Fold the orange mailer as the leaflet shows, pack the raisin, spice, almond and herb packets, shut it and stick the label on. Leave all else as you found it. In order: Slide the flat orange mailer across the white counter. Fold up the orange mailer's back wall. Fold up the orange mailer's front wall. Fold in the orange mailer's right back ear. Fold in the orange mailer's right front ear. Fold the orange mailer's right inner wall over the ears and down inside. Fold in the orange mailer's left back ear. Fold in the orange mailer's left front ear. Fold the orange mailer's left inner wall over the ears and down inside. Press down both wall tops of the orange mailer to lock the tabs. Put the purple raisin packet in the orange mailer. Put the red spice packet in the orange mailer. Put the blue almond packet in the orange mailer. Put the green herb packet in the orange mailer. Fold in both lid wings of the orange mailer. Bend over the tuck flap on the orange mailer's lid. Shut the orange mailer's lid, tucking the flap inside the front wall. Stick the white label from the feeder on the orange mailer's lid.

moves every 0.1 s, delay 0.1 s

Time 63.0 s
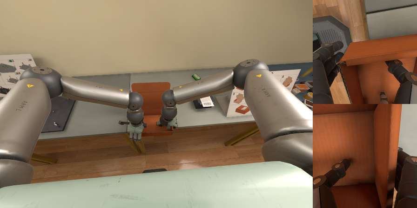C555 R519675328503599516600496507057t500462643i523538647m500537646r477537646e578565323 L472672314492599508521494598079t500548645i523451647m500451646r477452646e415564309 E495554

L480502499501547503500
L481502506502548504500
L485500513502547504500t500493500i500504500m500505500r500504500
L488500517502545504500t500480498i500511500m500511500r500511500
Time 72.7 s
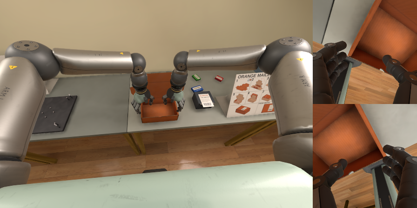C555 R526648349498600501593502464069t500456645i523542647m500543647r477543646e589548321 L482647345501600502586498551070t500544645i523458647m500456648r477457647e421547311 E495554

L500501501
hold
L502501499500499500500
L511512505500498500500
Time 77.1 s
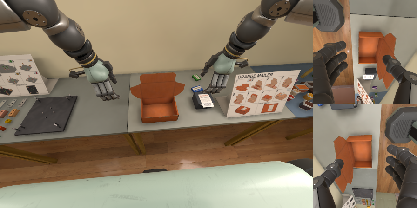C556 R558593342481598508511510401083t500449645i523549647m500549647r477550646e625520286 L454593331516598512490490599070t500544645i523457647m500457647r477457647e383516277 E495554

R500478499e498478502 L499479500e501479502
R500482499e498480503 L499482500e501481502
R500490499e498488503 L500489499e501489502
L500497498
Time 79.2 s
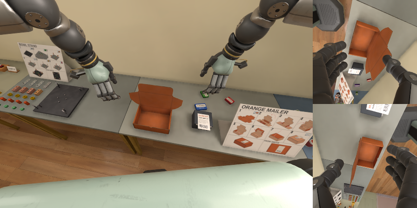C555 R557594343481598508511510401083t500449645i523549647m500549647r477550646e625519287 L454594331516598512490489599070t500544645i523457647m500457647r477457647e383516278 E495554

B513449544
B511455538
B509462532
B507470526
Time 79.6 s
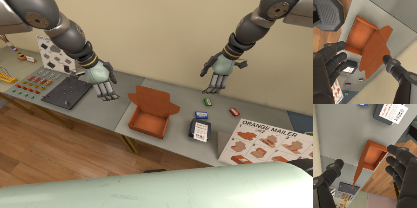C556 R557594342481598508511510401083t500449645i523549647m500549647r477550646e624519286 L454594331516598512490490599070t500544645i523457647m500457647r477457647e381516277 E495554

B505480518
B502489509
hold
hold
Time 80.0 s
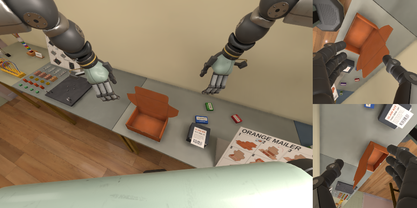C556 R557594342481598508511510401083t500449645i523549647m500549647r477550646e624519286 L453594331516598512490490599070t500544645i523457647m500457647r477457647e381516276 E495554

hold
hold
hold
hold
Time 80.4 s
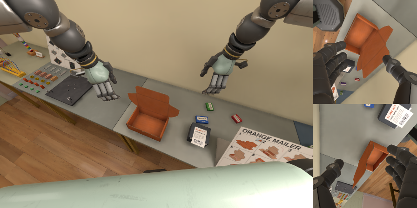C555 R558593342482598508511511401083t500449645i523549647m500549647r477550646e626519287 L454594331517598512490489599070t500544645i523457647m500457647r477457647e383516278 E495554

hold
hold
hold
hold
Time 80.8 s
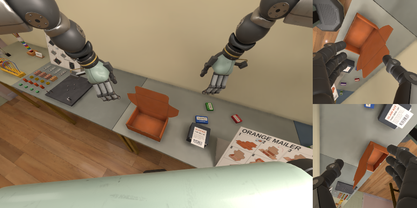C556 R557594342481598508511510401083t500449645i523549647m500549647r477550646e625519286 L454594331516598512490490599070t500544645i523457647m500457647r477457647e382516277 E495554

R518507504 L492517502500501500500t500497500i500504500m500503500r500503500
R538515511500501500500 L484536505500503499500t500493500i500507500m500507500r500507500
R549520515499504500500 L480547507501508498500t500490500i500510500m500510500r500510500
R552521516499508499500 L478548508501513498500t500497500i500501500m500502500r500502500
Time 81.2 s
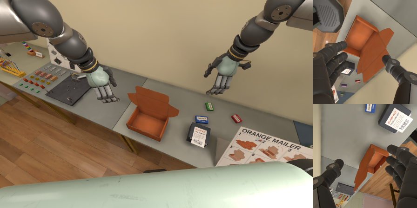C555 R566597345481598508510510401083t500449645i523549647m500549647r477550646e628523285 L451602332517598511492490599065t500542645i523460647m500460647r477460647e381520278 E495554

R552520515499515499500e509512492 L476550508501516498500t500491499i500505500m500504500r500504500e490525500
R552520514498522499500e506510495 L476551507502516497500t500499500i500502500m500502500r500502500e492524500
R551520513497525499500e504510499 L476550506502515497500t500496500i500505500m500505500r500505500e494525501
R552521512497525499500e502510501 L476550507501516497500t500494499m500503499r500503499e497524505
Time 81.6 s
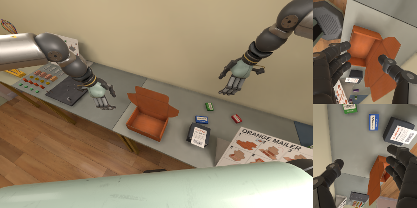C556 R588606352483598509489507401083t500449645i523549647m500549647r477550646e633529280 L441624335523597508514489598052t500535645i523466647m500465647r477466647e375532277 E495554

R552522510497525499500 L477549508501516497500t500482496i500509498m500509498r500509498e500524507
R553523507497525498500 L479547507502513498500t500498500i500502500m500502500r500502500e504521509
R553523501498525498500 L482540505501508499500t500503501
R552524494498525499500 L486530503
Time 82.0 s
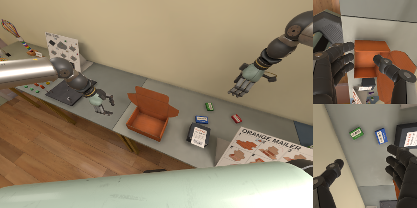C556 R612617358489599509453503412083t500449645i523549647m500549647r477550646e635534280 L432646339528596503535487593036t500525643i523472646m500472646r477472646e375542279 E495554

R550524486497525499500 L492515501501500500500
R548524479497524498500 L497504499
R546524473497525498500
R542523469498525499500
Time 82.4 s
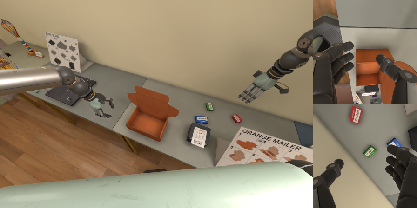C556 R634628353493599508423500436083t500449645i523549647m500549647r477550646e638540275 L428655340529596502537486592043t500531645i523470647m500470647r477470647e375546280 E495554

R538523464498524499500
R536522459497525499500
R532521456497525499500
R530521454497525499500
